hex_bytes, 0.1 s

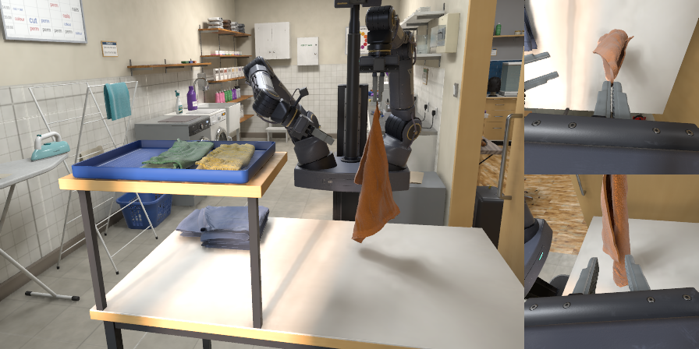R 198 245 1278, 85 53 1, 1 0 -100, 36. L 342 120 1264, -1 100 -4, 97 0 -25, 2. Base. Camera 1415, -1 27 96, 100 3 0

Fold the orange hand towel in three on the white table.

7FC800802800800800ABB7FE8017FB800800800F7C800800800
